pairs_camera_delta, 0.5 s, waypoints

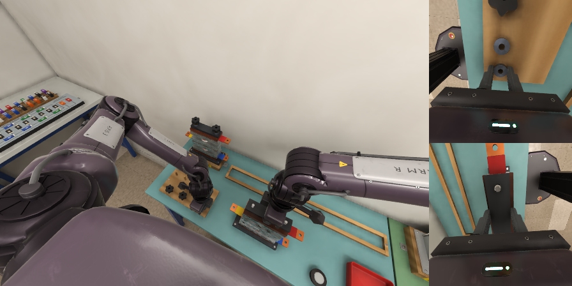R 182 236 535, 2 64 77, -49 68 -55, 40. L -52 290 741, 0 64 77, 48 -68 56, 27. Base. Camera 778, 0 -64 -77

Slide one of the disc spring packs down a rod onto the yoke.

R: position x=+0 y=+5 z=+5 rotation rx=+0.0 ry=+0.0 rz=+0.0 grip=+12 | L: position x=+0 y=+0 z=-1 rotation rx=+0.1 ry=+0.0 rz=+0.0 grip=-26 | base forward=+0 left=+0 turn_left=+0.0
